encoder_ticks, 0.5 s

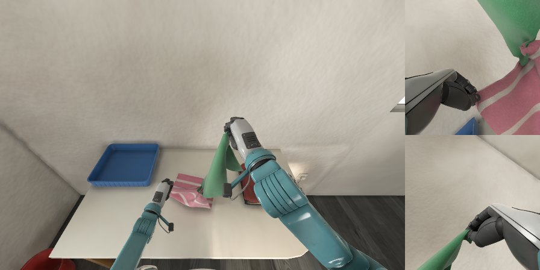R joints 16 22 -41 140 -26 -64 41, 441 -81 607, 77 16 -62, 60 13 79, 0, tips 15 46 121, 22 55 126, 6 54 124. L joints -4 -1 -5 70 -17 16 14, 473 154 241, 69 -13 -71, -70 12 -71, 0, tips 21 -48 121, 22 -57 127, 5 -44 120. Torso joints 646. Base. Head 0 42. Camera 95 0 911, 74 0 -67, 0 -100 0
2229,2296,1584,3639,1757,1323,2516,0,15,46,121,22,55,126,6,54,124,1998,2034,1989,2849,1852,2235,2211,0,21,-48,121,22,-57,127,5,-44,120,646,0,0,2048,2048,2527

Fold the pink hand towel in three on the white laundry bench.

2229,2296,1584,3639,1758,1321,2516,0,20,76,104,19,30,112,5,44,118,1998,2034,1989,2850,1852,2234,2211,0,21,-77,103,19,-28,111,5,-43,119,646,0,0,2048,2048,2527
